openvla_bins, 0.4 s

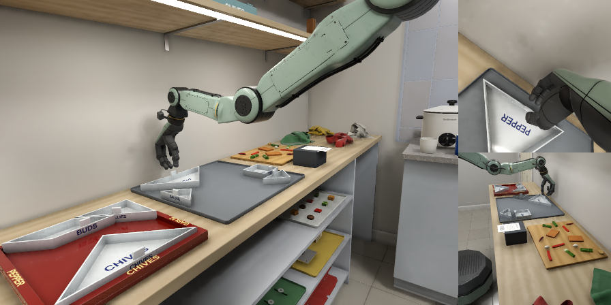R -225 44 1068, 25 97 4, -74 16 66, 27, tips 19 33 148, 30 79 149, 8 80 150, -13 48 80. Base. Camera 333, -4 -98 -21

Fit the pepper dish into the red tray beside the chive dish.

130 138 129 128 128 128 60 128 128 128 128 128 128 128 128 128 128 128 128 128 128 128
